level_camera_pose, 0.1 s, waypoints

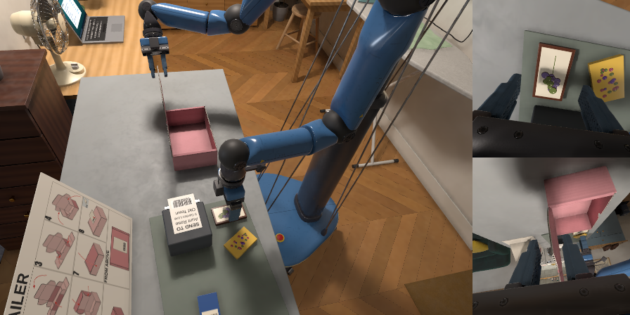R -236 643 933, 19 67 -72, 97 -2 24, 33. L 30 762 470, 0 100 0, 30 0 -95, 84. Base. Camera 833, 5 76 65, 100 -7 0
R441661483519567428597498524033 L508691368500600500530500405084 B500500500

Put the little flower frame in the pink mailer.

R441661483518567428597498523033 L507701367498600499531500405084 B500501500
